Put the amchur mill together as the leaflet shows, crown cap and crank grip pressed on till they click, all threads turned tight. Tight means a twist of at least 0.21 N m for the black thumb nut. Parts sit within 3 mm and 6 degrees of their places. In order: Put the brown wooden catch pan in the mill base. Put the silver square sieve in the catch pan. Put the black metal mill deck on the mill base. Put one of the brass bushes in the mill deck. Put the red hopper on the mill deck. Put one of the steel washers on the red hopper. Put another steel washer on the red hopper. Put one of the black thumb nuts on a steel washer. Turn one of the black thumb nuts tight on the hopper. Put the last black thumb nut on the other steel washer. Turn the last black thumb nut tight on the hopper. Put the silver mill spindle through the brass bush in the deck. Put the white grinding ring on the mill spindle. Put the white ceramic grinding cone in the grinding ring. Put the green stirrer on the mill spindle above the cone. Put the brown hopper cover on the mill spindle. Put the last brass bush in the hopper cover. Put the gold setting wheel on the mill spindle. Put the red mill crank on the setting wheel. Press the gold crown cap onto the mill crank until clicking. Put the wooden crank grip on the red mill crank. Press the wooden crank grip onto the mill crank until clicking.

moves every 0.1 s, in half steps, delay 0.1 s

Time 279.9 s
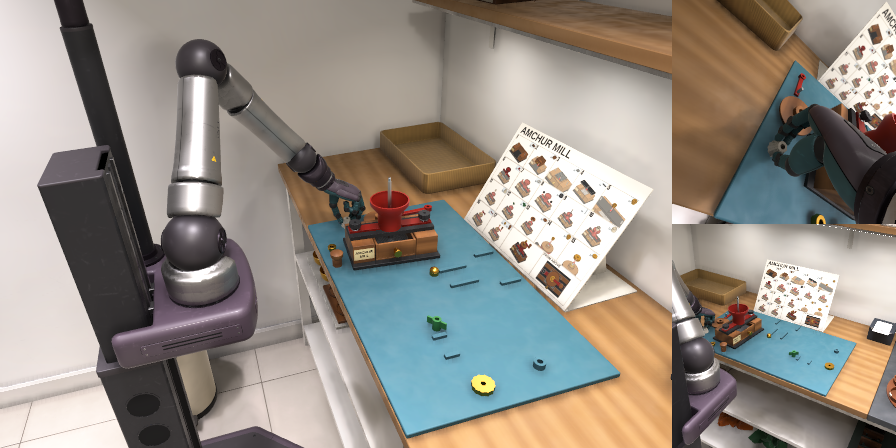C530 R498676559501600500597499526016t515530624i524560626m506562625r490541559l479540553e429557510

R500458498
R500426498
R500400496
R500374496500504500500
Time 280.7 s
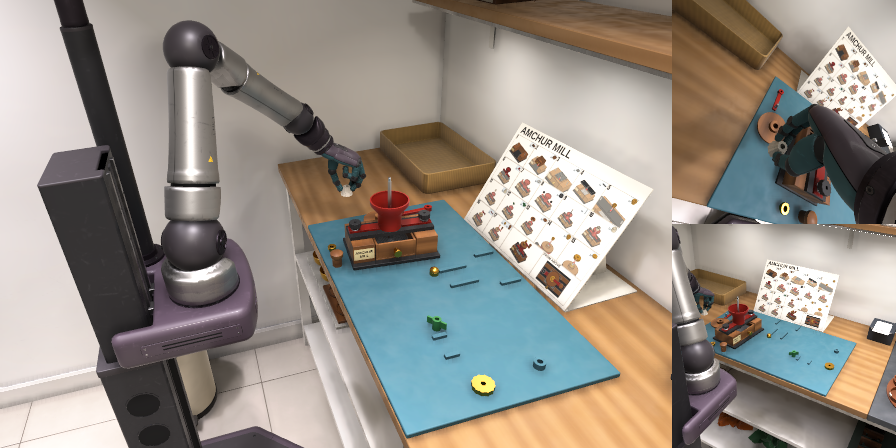C530 R499648557501600500598499518016t515530624i524560626m506562625r490542557l478541552e431545492

R554382428500578500500m500496498
R562398416498584500500t501510497
R568408410498588500500l500500499
R572412406498588500500r500501499
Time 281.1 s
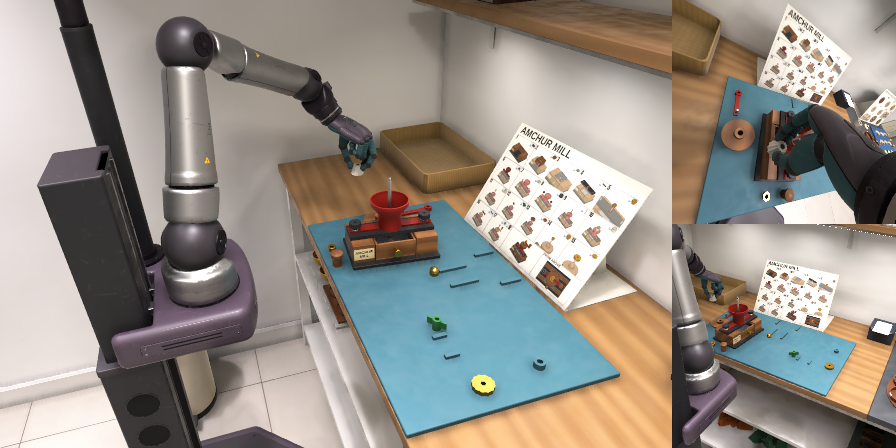C530 R508630547500600500597500477016t516530624i524560626m506562625r489542556l478541552e431543485

R574414404500586500500
R572420406500578500500
R568434410500566500500
R550470432498546500500
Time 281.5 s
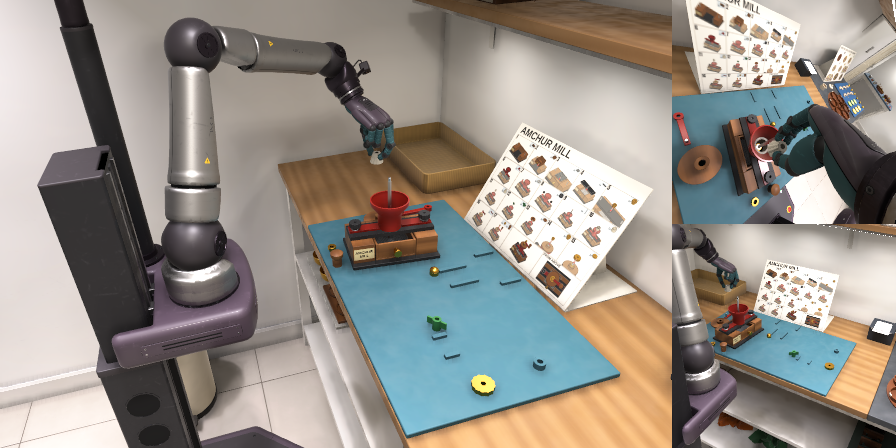C530 R519617533500600501578500437016t515530624i524560626m506562625r490543556l478541551e433544487

R530504458498526500500
R512518480
hold
R500506494
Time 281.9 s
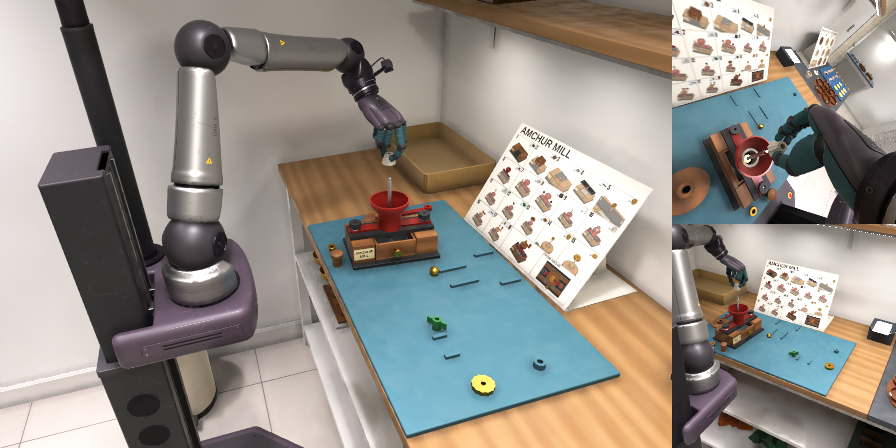C530 R524616526500600500567500426016t515530624i524560626m506562625r490543556l478541551e437545490

hold
hold
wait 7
R498502498
R498508498500500498500
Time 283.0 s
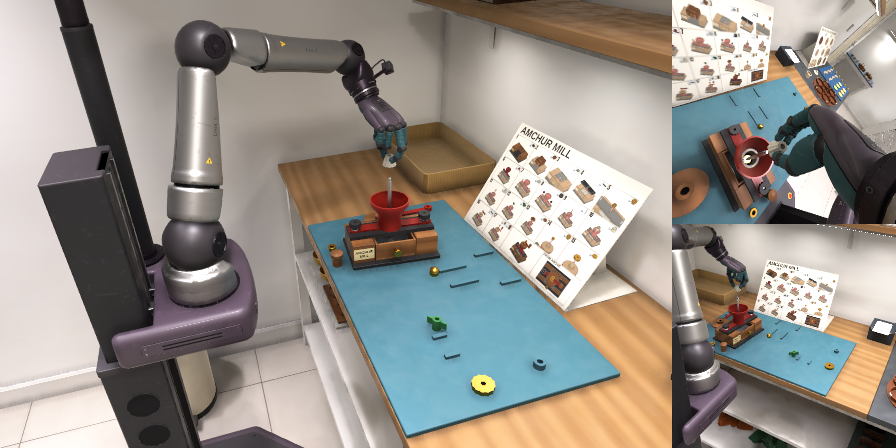C530 R524617526500600500567500426016t515530624i524560626m506562625r490543556l478541551e437545490

R498512498
R498514498498500496500
R498514498
R498514496498498496500
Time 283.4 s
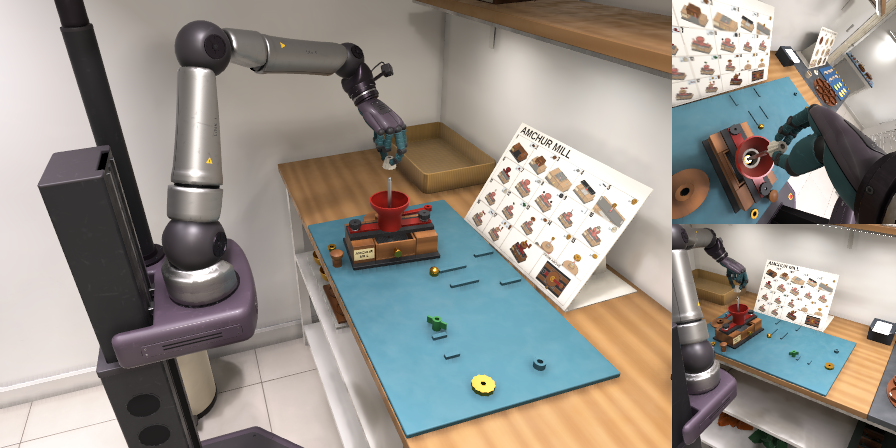C530 R525618526501600499567499426016t515530624i524560626m506562625r490543556l478541551e437546491

R498514496498498498500
R498514496498498498500
R498512498498498498500
R498514498
